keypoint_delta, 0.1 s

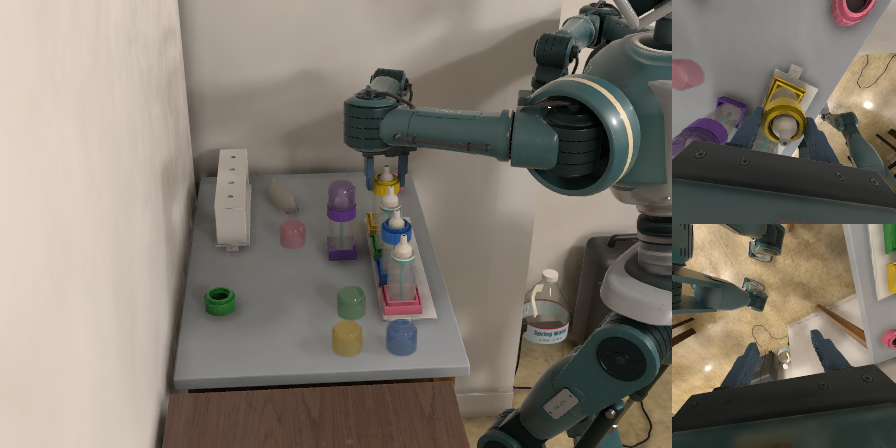R 400 770 1577, -1 100 0, -99 -1 17, 72. L 98 845 1600, -1 100 0, 97 0 25, 56. Base. Camera 962, 0 51 86, 100 0 0

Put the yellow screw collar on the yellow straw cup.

R500500500 L500501500511500504488500496 B500500500
